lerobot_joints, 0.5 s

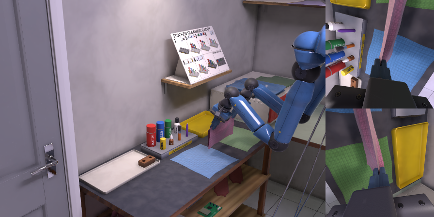R joints -32 15 111 -12 -104 -65, 520 5 165, 42 1 -91, 91 2 42, 3. L joints -1 6 124 -1 -105 -89, 517 213 166, 42 0 -91, -91 -2 -42, 3. Torso joints 688. Base. Camera -414 1703 938, 61 -71 -36, -76 -66 0
{"right_j1.pos": -32.0, "right_j2.pos": 15.1, "right_j3.pos": 111.0, "right_j4.pos": -12.5, "right_j5.pos": -104.0, "right_j6.pos": -64.8, "right_grip.pos": 3, "left_j1.pos": -0.6, "left_j2.pos": 6.2, "left_j3.pos": 123.5, "left_j4.pos": -0.5, "left_j5.pos": -105.1, "left_j6.pos": -88.5, "left_grip.pos": 3, "t1.pos": 687.8, "forward.pos": 0.0, "left.pos": 0.0, "turn_left.pos": 0.0}

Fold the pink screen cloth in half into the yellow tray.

{"right_j1.pos": -23.7, "right_j2.pos": 11.5, "right_j3.pos": 113.8, "right_j4.pos": -11.4, "right_j5.pos": -95.4, "right_j6.pos": -71.7, "right_grip.pos": 0, "left_j1.pos": -10.2, "left_j2.pos": 7.7, "left_j3.pos": 119.2, "left_j4.pos": -5.6, "left_j5.pos": -95.9, "left_j6.pos": -81.3, "left_grip.pos": 6, "t1.pos": 687.8, "forward.pos": 0.0, "left.pos": -0.1, "turn_left.pos": 0.0}
